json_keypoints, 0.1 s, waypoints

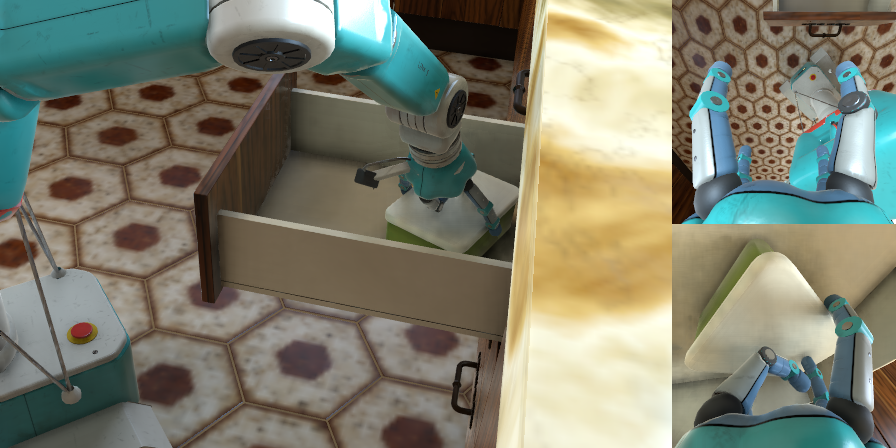R 592 -385 60, 40 16 -90, 84 33 43, 3, tips 0 23 85, 61 0 126, 0 40 124, -68 0 125. L 419 -13 415, 0 0 -100, 0 -100 0, 126, tips 0 73 123, 73 0 123, 0 -73 123, -73 0 123. Camera 26 -982 651, 44 66 -61, 85 -52 5
{"right": {"points": [543.9, -404.2, 168.5, 582.8, -389.1, 55.3, 602.1, -381.4, 65.3], "thumb": [0.0, 23.5, 84.8], "index": [61.3, 0.0, 126.0], "middle": [0.0, 40.0, 123.7], "ring": [-67.8, 0.0, 124.9]}, "left": {"points": [419.1, -13.3, 534.6, 419.0, -86.4, 414.6, 418.9, 59.7, 414.6], "thumb": [0.0, 72.7, 123.1], "index": [72.8, 0.0, 123.1], "middle": [0.0, -72.8, 123.1], "ring": [-72.8, 0.0, 123.1]}}

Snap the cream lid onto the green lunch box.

{"right": {"points": [544.7, -404.5, 168.4, 580.1, -390.0, 53.7, 604.7, -380.4, 66.3], "thumb": [0.0, 22.4, 83.4], "index": [59.8, 0.0, 127.9], "middle": [0.0, 45.3, 123.6], "ring": [-69.8, 0.0, 125.2]}, "left": {"points": [418.9, -13.4, 534.3, 419.0, -86.4, 414.3, 418.8, 59.7, 414.3]}}
